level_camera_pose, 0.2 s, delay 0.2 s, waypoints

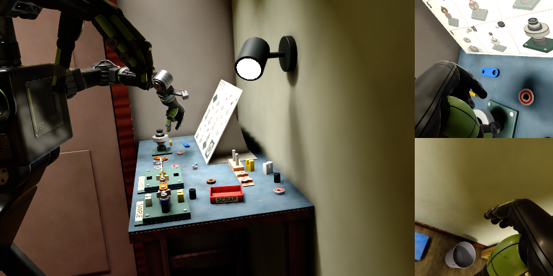R -141 43 483, -1 100 0, 100 1 -6, 96, tips 15 -12 123, 21 106 124, 4 106 125, -13 107 122, -28 104 102. L -168 342 1478, -29 96 5, -53 -11 -84, 24, tips 15 -20 125, 15 -73 125, 6 -43 74, -10 -40 66, -22 -39 60. Base. Camera 459, -2 26 97, 100 8 0
R465511371499600500600501494096t500500500i500500500m500500500r500500500l500500500 L458586620471596505447489416024t500500500i500500500m500500500r500500500l500500500 B500500500

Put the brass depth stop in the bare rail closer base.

R465511371500600500600500494096 L456585632470595502468492406024i500499500l501500500
